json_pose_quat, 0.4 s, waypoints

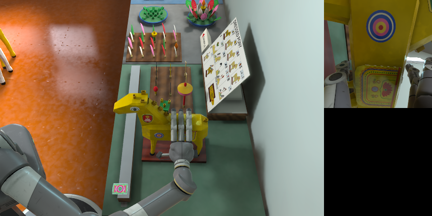R 725 -56 178, 50 87 0, -1 1 100, 152, tips 0 -90 177, 30 123 159, 0 90 178, -30 122 159. Base. Camera 279 -698 1266, 31 55 -78, 87 -50 -1
{"arm": {"position": [0.725, -0.056, 0.178], "rotation": [0.186, 0.180, 0.685, 0.681], "gripper": 0.152, "thumb": [0.000, -0.090, 0.177], "index": [0.030, 0.123, 0.159], "middle": [0.000, 0.090, 0.178], "ring": [-0.030, 0.122, 0.159]}, "base": [0.000, 0.000, 0.000]}

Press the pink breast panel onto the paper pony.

{"arm": {"position": [0.706, -0.089, 0.178], "rotation": [0.186, 0.182, 0.685, 0.681], "thumb": [0.000, -0.093, 0.176], "index": [0.030, 0.125, 0.157], "middle": [0.000, 0.090, 0.179], "ring": [-0.030, 0.124, 0.158]}}
